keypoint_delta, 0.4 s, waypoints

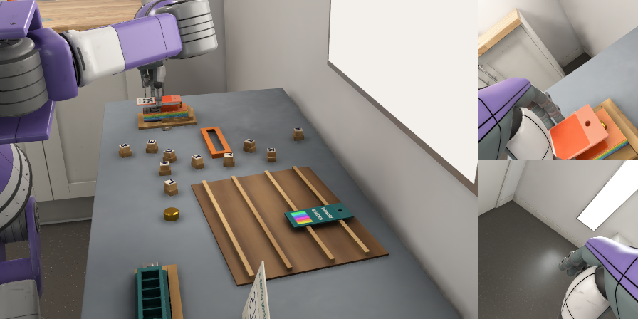R -481 251 470, 0 100 0, 18 0 -98, 96, tips 15 -12 123, 21 106 124, 4 106 125, -13 107 122. L -215 472 1349, 0 100 0, 18 0 -98, 46, tips 15 -16 124, 23 -78 125, 6 -78 125, -10 -42 58. Base. Camera 532, -1 43 90, 100 3 0

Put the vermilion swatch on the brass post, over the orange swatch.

R500500500 L513506500498500515504500486t500493499i501503500m500503500r500500501 B500500500
